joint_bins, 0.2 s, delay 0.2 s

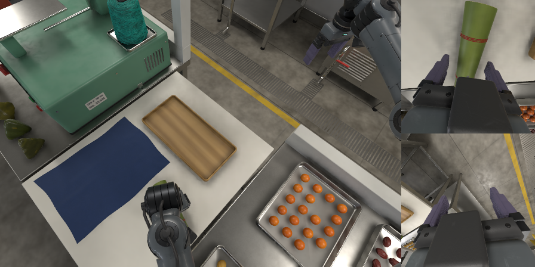R joints 22 6 16 77 -2 -99 -15, 537 -395 192, 0 0 -100, 0 -100 0, 94. L joints -29 1 1 105 -6 -77 15, 247 251 40, 0 0 -100, 15 -99 0, 81. Torso joints 652. Base. Camera 163 219 714, 40 -19 -90, -36 -93 4

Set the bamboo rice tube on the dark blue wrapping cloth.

128 128 128 128 128 128 128 255 129 128 127 127 128 128 128 61 128 128 128 128
